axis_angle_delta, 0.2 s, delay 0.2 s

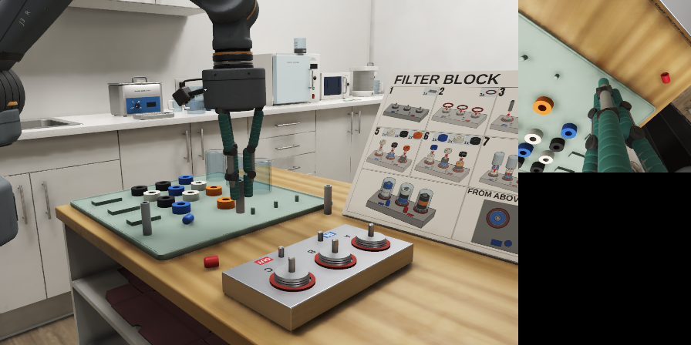R 474 -134 79, 1 -1 -100, -17 -98 1, 13. Base. Camera 39 -687 267, 64 74 -22, 75 -66 -2

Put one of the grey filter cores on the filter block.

position: 2.4 -9.1 2.8; rotation: 0.78 0.63 -0.08 0.3; gripper: 1.0
base: 0.0 0.0 0.0
